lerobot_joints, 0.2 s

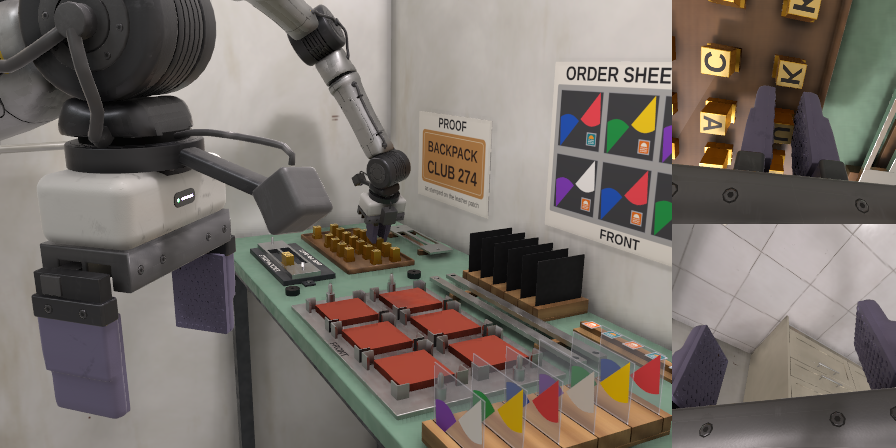R joints 5 47 4 105 50 -108 9, 410 -485 1170, 0 0 -100, 0 -100 0, 94. L joints 13 72 -72 78 60 -48 -25, 205 625 923, -23 25 -94, 74 67 0, 16. Torso joints 649. Base. Camera 626 -766 1326, -34 91 -25, 94 35 -2
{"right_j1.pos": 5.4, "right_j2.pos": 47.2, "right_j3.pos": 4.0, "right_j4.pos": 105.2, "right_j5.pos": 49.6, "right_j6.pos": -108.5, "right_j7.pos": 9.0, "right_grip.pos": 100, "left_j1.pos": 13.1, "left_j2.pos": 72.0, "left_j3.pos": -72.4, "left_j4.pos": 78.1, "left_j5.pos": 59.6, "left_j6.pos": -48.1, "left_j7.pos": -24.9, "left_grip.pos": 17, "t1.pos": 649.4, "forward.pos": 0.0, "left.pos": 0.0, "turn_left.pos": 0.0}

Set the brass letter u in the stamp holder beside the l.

{"right_j1.pos": 5.3, "right_j2.pos": 47.3, "right_j3.pos": 4.0, "right_j4.pos": 105.2, "right_j5.pos": 49.6, "right_j6.pos": -108.4, "right_j7.pos": 8.9, "right_grip.pos": 100, "left_j1.pos": 12.5, "left_j2.pos": 76.4, "left_j3.pos": -72.0, "left_j4.pos": 85.1, "left_j5.pos": 58.7, "left_j6.pos": -49.4, "left_j7.pos": -21.6, "left_grip.pos": 0, "t1.pos": 649.5, "forward.pos": 0.0, "left.pos": 0.0, "turn_left.pos": 0.0}
